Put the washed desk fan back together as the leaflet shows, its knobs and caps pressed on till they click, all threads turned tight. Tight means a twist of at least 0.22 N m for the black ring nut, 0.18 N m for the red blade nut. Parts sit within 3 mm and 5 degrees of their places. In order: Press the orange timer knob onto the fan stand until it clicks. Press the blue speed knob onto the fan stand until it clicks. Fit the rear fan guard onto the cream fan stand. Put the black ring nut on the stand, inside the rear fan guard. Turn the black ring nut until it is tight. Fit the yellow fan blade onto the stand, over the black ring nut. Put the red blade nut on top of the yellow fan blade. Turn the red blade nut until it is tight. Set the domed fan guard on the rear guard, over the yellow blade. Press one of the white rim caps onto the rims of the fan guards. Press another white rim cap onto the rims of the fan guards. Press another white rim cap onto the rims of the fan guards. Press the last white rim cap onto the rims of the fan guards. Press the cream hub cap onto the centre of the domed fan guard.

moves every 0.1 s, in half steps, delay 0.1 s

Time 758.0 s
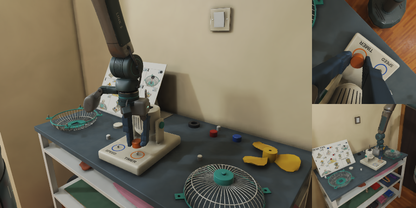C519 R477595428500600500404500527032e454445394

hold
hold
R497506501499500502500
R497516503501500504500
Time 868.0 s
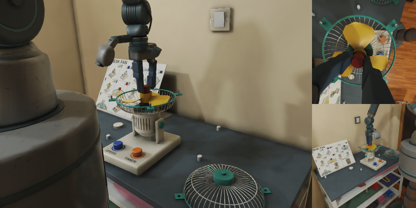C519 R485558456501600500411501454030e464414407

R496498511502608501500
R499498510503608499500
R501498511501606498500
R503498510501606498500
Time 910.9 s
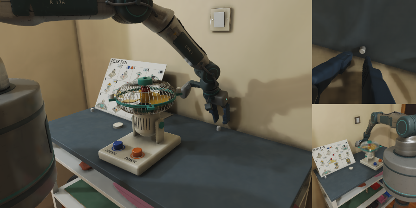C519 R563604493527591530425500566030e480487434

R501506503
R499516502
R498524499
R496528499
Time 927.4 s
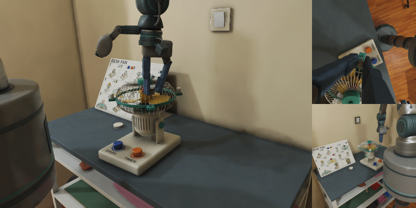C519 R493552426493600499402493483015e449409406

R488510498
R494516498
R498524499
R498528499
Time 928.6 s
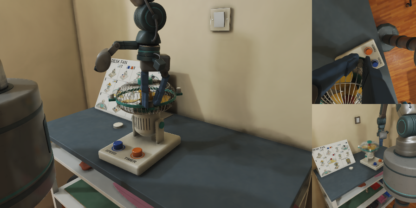C519 R492562426494600500402494483015e455414408

R496516499
R496508499
R496500499
R496492499
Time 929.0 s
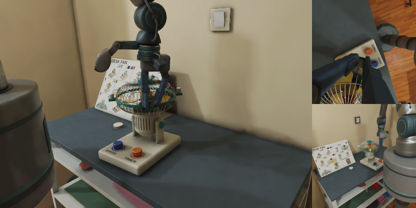C519 R492562426493600499402493483015e455414408

R496490499
hold
hold
R496490499501500498540
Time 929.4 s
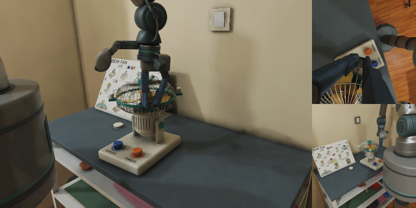C519 R492562426493600499402493483015e454414408

R496490499501500498540
R496490499500500500540
R498496499499500502526
hold
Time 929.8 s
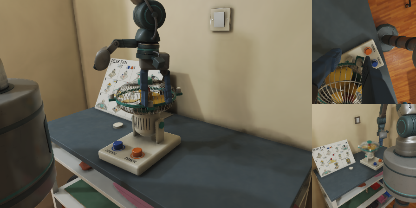C519 R491561426493600499402493483056e454413408

R498500499500500500500
R496484501
R493458502
R485436514
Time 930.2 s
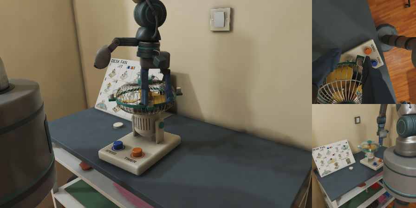C519 R491557426493600499402493483056e451411407

R471426534500498500500
R462428561
R454436584499498502500
R451452599
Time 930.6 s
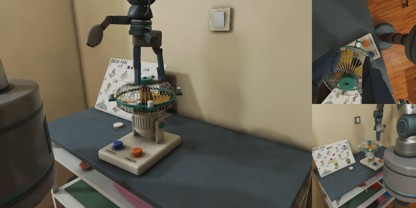C519 R484542438493600498402493481056e438403409

R448470607501496503500
R447488609501496503500
R447504609501498504500
R447518609
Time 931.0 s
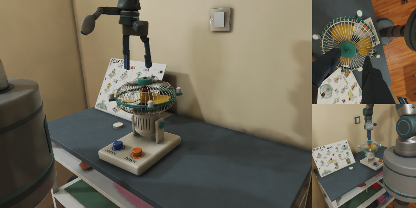C519 R473538462492600497402492480056e432404419

R447532604
R447546598501498503500
R447558592
R447570585
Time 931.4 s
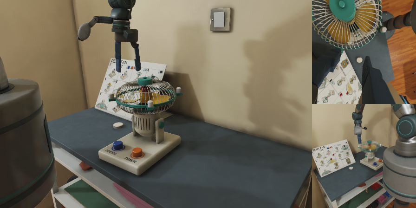C519 R461548484491599497403490479056e431413435

R448580577
R450588565503500503500
R453596556
R459604545
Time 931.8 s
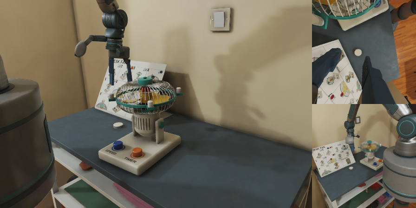C519 R450567499489599497403489479056e430426451

R463612534
R474616521
R484620509
R493610502502500501500
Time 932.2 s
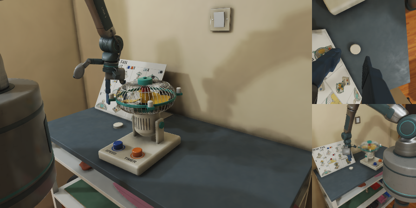C519 R444592506489599497403489478056e432445464

R497592497
R499560496
R499526496
hold
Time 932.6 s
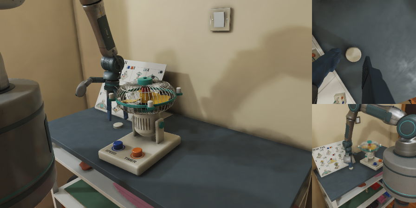C519 R444606506489599497403488478056e433457469

hold
hold
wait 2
R501498496
hold
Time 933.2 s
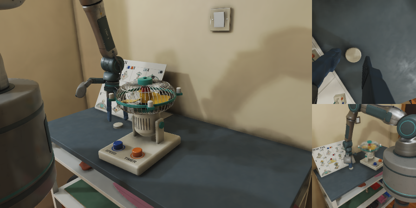C519 R444606506489599498403489479056e434457469

R501496496
hold
hold
R501516498
R502536501
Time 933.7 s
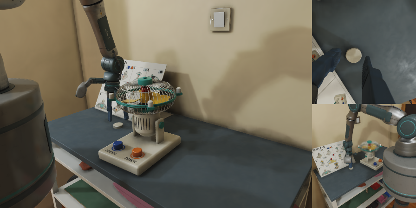C519 R444606505489599498403489479056e434458469

R502538501
R500528500
R499514497
hold
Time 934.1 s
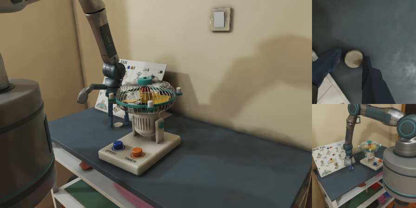C519 R445614506489599497403488479056e435464471

hold
hold
R499496497500500500460
R499496497500500500460
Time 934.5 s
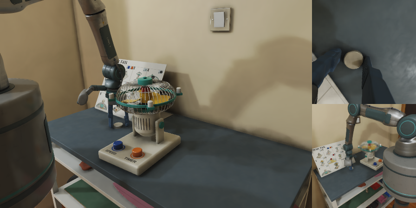C519 R445614506489599498403489479055e435464471

R499498497500500500460
R501498496500500500490
R501492496500500500490
R499466497500500500490
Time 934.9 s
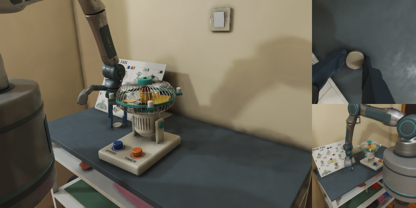C519 R445613506489599497403489479044e435464470

R499434497
R507402492
R513384481
R520378473
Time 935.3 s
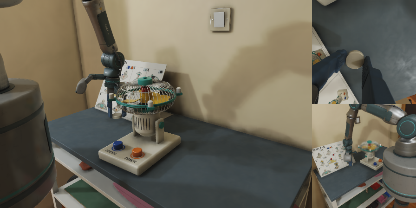C519 R446595504489599498403489478044e433447464

R526380467
R533384461
R537388456
R540390451
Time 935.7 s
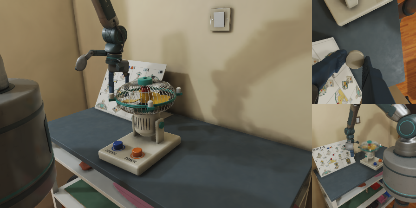C519 R453570496489599498403489479044e433427451

R544394446
R549402437
R555410428
R559422421
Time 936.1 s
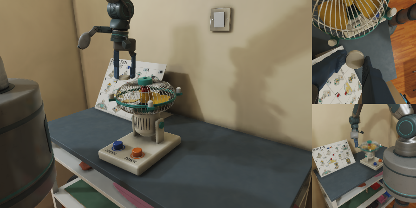C519 R463548483489599498403489478044e433413434

R564436412
R567454405
R563470403
R551488420
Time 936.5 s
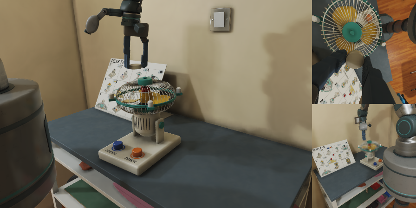C519 R477538464489599498403488478044e435406420

R534498444
R517504468
R507502486500500500500
hold
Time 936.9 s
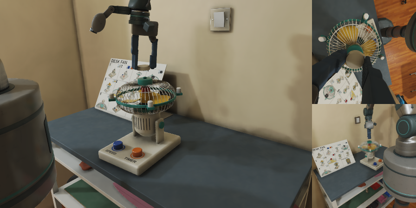C519 R482538456489599498403488479044e438406417

R499498497
hold
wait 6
R498508499
R499518502
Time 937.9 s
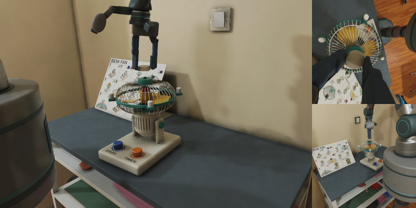C519 R482539456489599498403488479044e438407417

R499524502
R500524500
R499522497
R499518497
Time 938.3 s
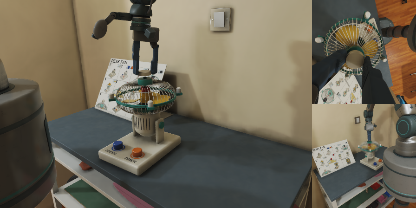C519 R483544456488599498403488479044e441409419

R497516497
R496520499500500500500
R498520499
R498524499
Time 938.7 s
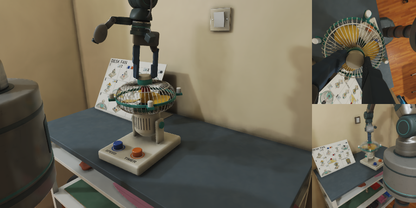C519 R483546456489599498403489479044e442410420

R498526499
hold
R498518499
R498510499
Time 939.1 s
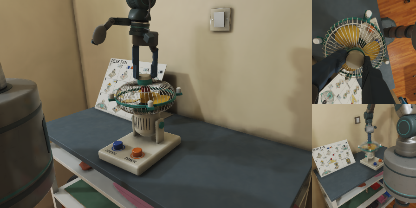C519 R483546456491600498403491479044e441410420

R498500499
R498492499
R497490497
hold
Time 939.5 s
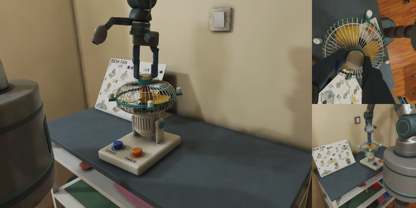C519 R483546456490599498403490479044e441410419

hold
hold
R497492497499500502526
hold
hold
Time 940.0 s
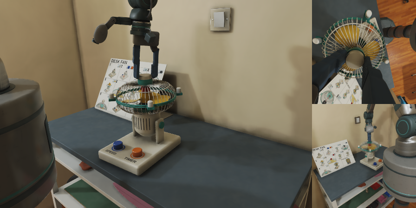C519 R483546456489599498403489479046e441409419

hold
hold
hold
R494484498
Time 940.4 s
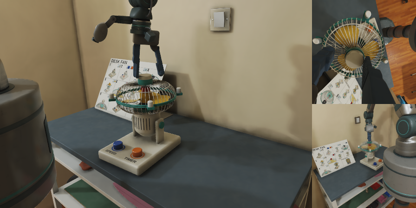C519 R483545456489599498403488479070e441409419

R491458497
R476438483501500496500
R457434464503500492500
R437438444501500490500
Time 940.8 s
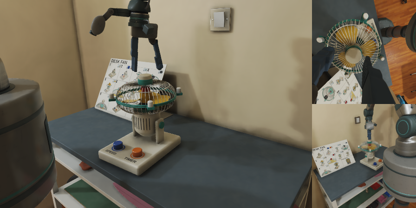C519 R479536454491600498403491479070e431402412

R422448433502500488500
R427468436501500490500
R446488454500500494500
R471502475499500497500
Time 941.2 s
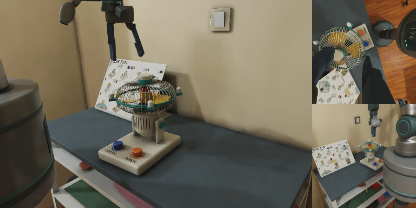C519 R464527441499600500402499479070e414393399

R491502490
hold
hold
hold
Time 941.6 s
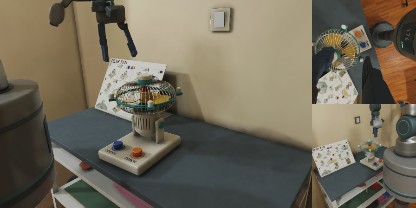C519 R462528439500600500402500479070e414393399

hold
hold
hold
hold
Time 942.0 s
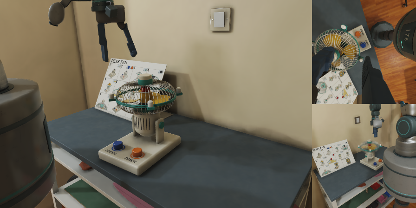C519 R462528439500600500402500479070e414393399

hold
hold
hold
hold
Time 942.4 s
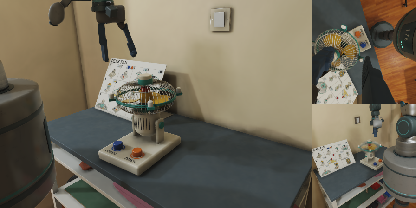C519 R462528439500600500402500479070e414393399

hold
hold
hold
hold
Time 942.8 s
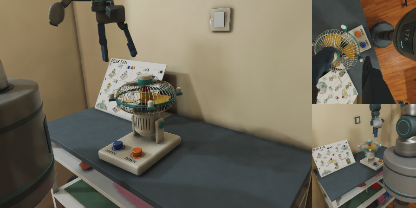C519 R462528439500600500402500479070e414393399

done
